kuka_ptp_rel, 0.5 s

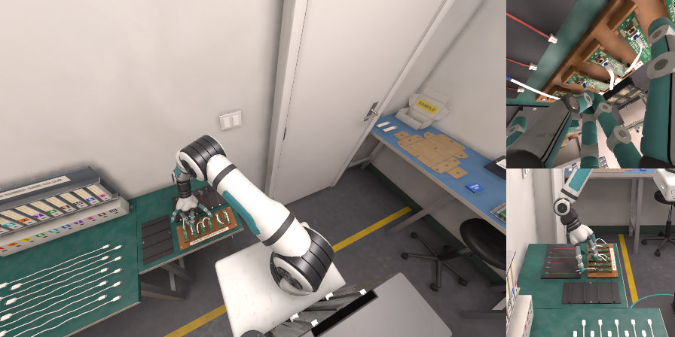R joints -26 64 81 24 63 -156, 467 301 859, -53 15 -84, -81 21 55, 0, tips 0 -6 148, 97 -32 141, 6 4 150, -6 4 150, -98 -32 141. Torso joints 790. Base. Camera 13 158 1731, 58 -26 -77, -40 -92 0

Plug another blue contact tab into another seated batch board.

PTP_REL {A1 -0.19, A2 0.77, A3 -1.14, A4 -0.77, A5 0.83, A6 1.21}
